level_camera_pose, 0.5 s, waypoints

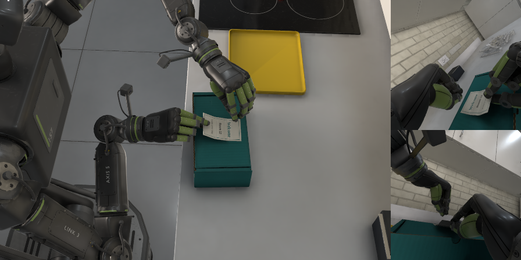R 23 921 683, 92 37 11, 38 -87 -32, 0, tips 14 41 124, 17 50 125, 6 45 63, -10 42 56, -22 42 51. L 98 900 692, 34 82 -46, -47 57 67, 0, tips 14 -39 124, 21 -48 125, 4 -49 125, -12 -51 121, -28 -53 109. Base. Camera 1023, 0 81 59, 100 0 0
R506730421592537511538413468000t500500500i500500500m500500500r500500500l500500500 L525725423534582454453557567000t500500500i500500500m500500500r500500500l500500500 B500500500

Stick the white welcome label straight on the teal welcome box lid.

R507727421592537515540414469000t508513495i502487495r500499500 L524726422t501496499i500498500
